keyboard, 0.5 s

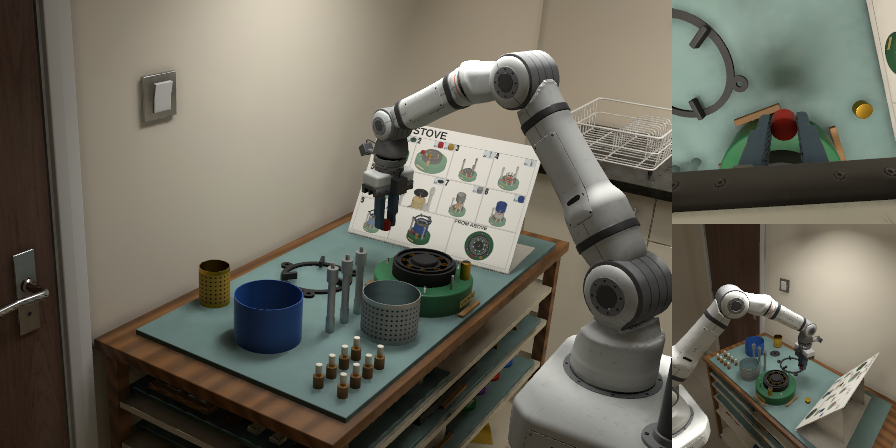R 141 684 1776, 0 100 1, 77 -1 64, 25. Base. Camera 815, 2 36 93, 100 -5 0

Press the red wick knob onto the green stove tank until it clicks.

> d64 r11 s96 x13
